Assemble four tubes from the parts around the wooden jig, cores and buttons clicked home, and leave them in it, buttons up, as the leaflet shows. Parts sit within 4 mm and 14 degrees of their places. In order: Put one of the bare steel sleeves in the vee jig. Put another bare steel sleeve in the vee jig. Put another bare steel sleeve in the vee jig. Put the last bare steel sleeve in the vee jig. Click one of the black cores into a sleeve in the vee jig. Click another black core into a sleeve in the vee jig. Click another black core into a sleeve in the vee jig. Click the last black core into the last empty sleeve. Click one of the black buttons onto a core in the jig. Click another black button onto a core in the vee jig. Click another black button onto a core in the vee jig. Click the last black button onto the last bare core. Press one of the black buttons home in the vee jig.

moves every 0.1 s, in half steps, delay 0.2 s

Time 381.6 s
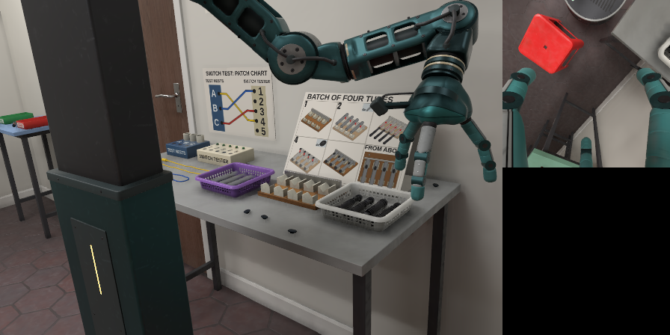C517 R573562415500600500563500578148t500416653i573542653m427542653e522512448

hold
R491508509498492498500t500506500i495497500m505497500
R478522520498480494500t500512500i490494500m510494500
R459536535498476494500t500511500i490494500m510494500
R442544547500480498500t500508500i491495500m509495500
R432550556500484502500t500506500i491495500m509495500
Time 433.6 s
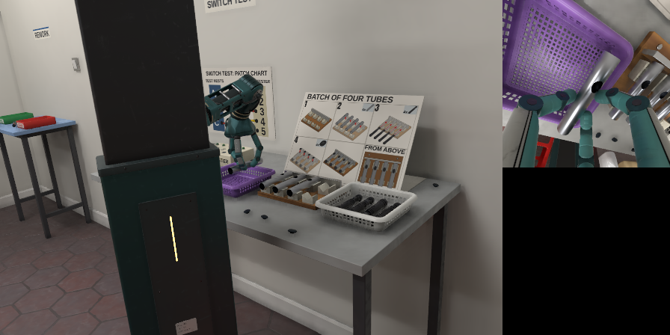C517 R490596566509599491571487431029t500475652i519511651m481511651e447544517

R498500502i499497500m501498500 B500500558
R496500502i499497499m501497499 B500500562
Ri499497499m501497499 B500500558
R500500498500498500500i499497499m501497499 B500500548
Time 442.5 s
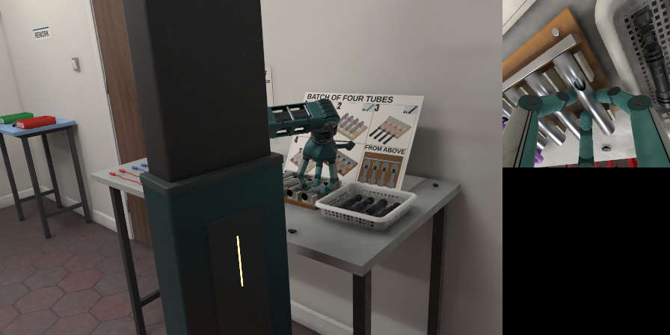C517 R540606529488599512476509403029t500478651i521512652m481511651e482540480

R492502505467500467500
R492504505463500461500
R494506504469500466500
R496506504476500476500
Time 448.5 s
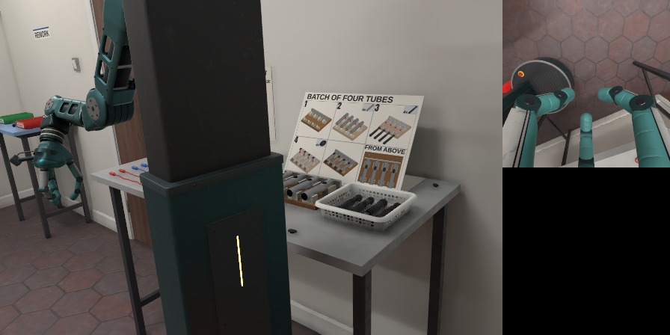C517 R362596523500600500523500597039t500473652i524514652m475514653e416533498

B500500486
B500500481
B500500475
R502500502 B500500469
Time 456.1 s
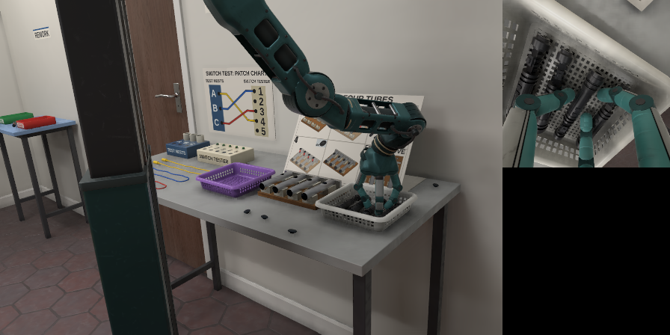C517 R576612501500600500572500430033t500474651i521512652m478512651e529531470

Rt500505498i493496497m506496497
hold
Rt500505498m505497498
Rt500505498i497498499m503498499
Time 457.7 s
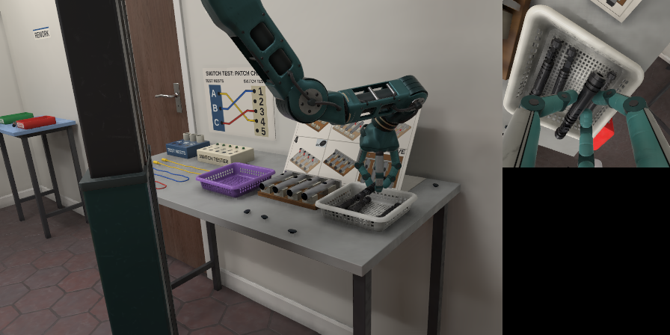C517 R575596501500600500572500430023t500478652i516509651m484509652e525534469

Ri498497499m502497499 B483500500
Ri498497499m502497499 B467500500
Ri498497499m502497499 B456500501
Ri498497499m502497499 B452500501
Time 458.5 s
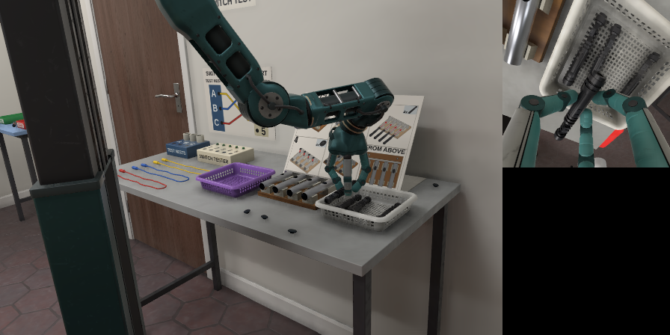C517 R553596497500600500572500431023t500478652i516509652m484509651e504534465

Ri499497499m501497499
Ri499497499m501497499
Ri499497499m501497499
Ri499496499m501497499
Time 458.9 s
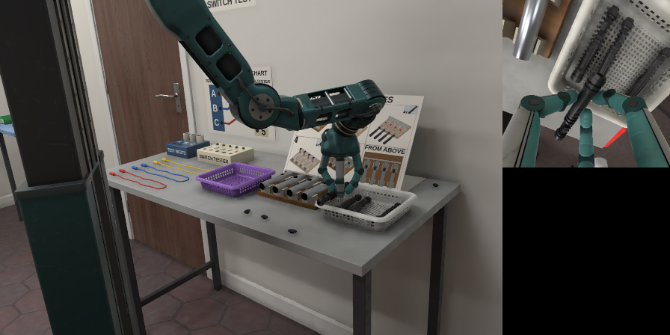C517 R552597496500600500572500431023t500478652i516509652m484509651e501534464

Ri499496499m501497499
Ri499496499m501497499
Ri499496499m501497499
Ri499496499m501497499
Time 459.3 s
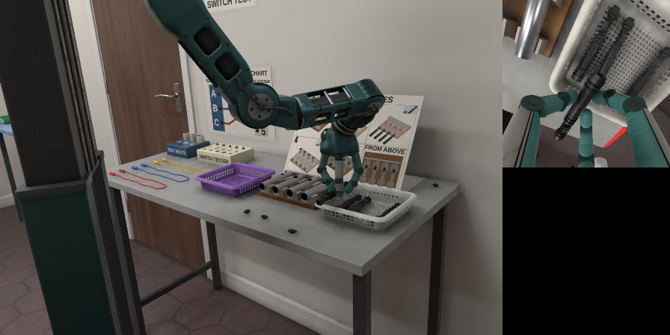C517 R550596496500600500572500431023t500478652i516509652m484509651e501534464

Ri499496499m501497499
R500496502502494494500i499496499m501497499
R509492507503484482500i499496499m501497499
R519490514503468468500i499496499m501497499
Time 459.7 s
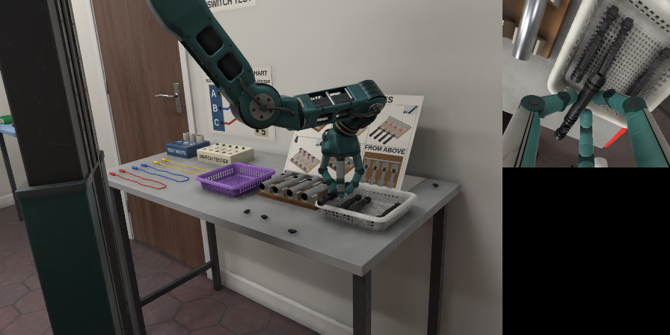C517 R551596496500600500572500431023t500478652i516509652m484509651e501534464

R524484524504452454500i499496499m501496499
R521480530506438447500i499496499m501496499
R509478533504428446500i499496499m501496499
R493484535500422450500i499496499m501497499
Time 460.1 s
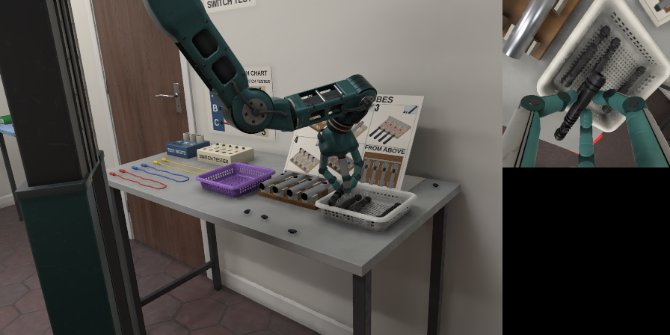C517 R556593500526596507586480453023t500478652i516509652m484509651e493538464

R477492536497420458500t500505499i499496499m501497499
R465498535493422464500i499496499m501496499
R458500531490426471500i499496498m501497499
R452500528488428475500t500505498i497498498m503498499
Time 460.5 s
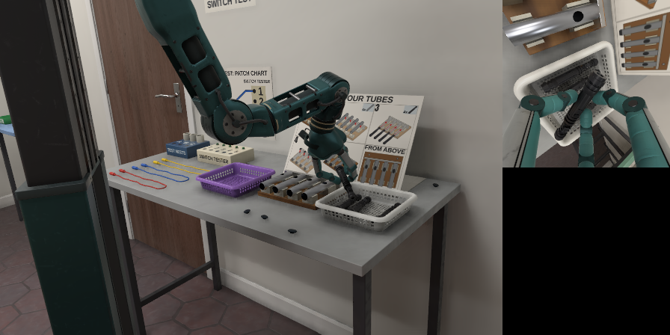C517 R554590508547583529586450504023t500478653i516509652m484509651e482542463

R448502526488430479500
R442506523486432481500
R439506519485432483500
R437508515485430485500
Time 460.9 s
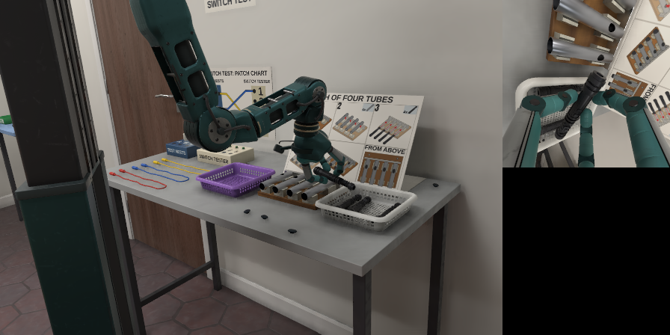C517 R543590515542578546561438549022t500478653i516509651m484509651e474545461

R435510509483428487500
R430512504479426488500
R428514500477424488500
R425516492473420490500
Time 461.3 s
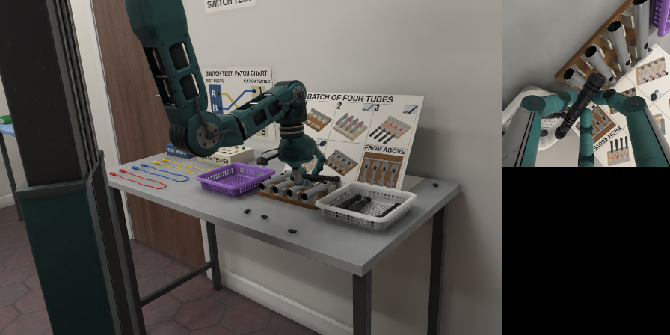C517 R529592518524581554520442579022t500478653i516509651m484509651e468546459

R424516484469418492500
R428518476467418495500
R435518469466422497500
R447514470470434498500
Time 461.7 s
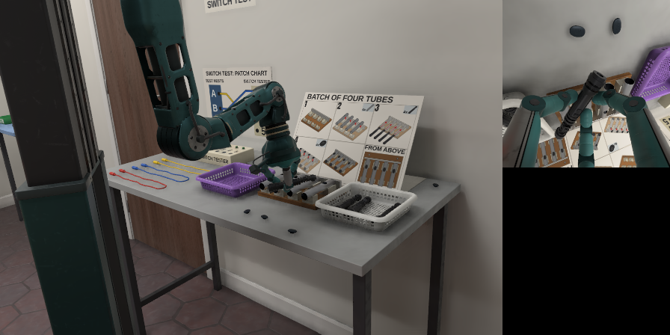C517 R512596515500591543466460585022t500478653i516509651m484509651e463547456

R462510477478452498500
R477506484486472499500
hold
R500500498500498500500
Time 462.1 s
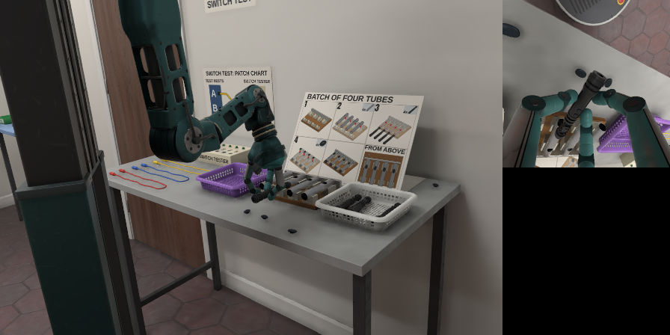C517 R502599509488597521431477569022t500478653i516509651m484509651e461547454

hold
R500500500500500500500
R500510504
R502530506500500498500
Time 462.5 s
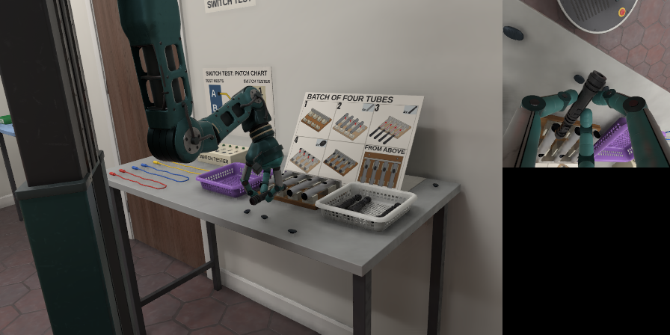C517 R501599508487597520430477568022t500478653i516509651m484509651e460547454

R507536509
R513524513
R515510517
R515504515
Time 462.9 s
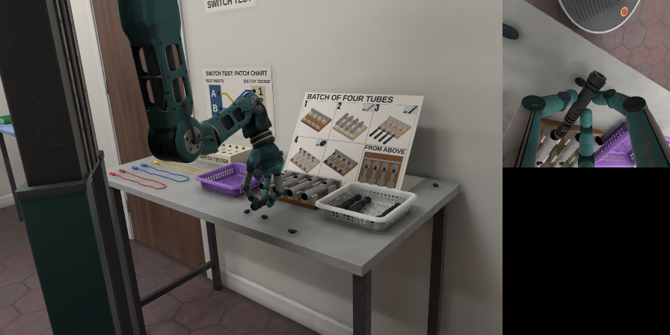C517 R502605510488597519430478568022t500478653i516509651m484509651e461547456

R515500515
R515498517
R520498522
R529496530
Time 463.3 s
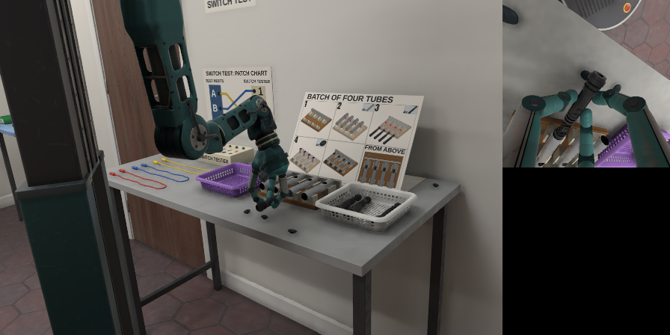C517 R506606513488597519430478568022t500477653i516509651m484509651e464546459

R529496530500500498500
R522498524
R518500519
R515500515500500500500
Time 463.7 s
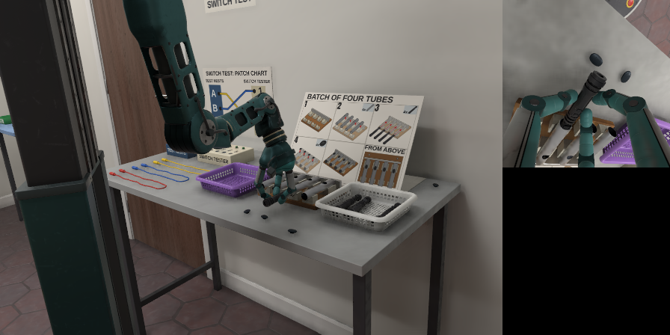C517 R511605518488597519430478568022t500477653i515509651m484509651e468545464

R511500511
hold
R502500502
hold
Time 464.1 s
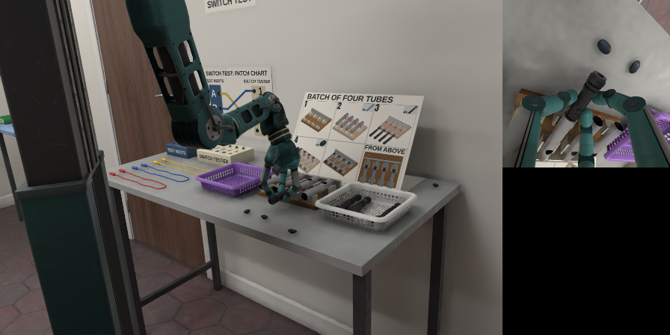C517 R514605522489598519429479568022t500477653i515509651m485509651e471544468

hold
Rt500503499i499499499m501499499
Rt500501500i499500500m501500500
Rt500499500i501501500m499501500
Rt500498500i502501500m498501500
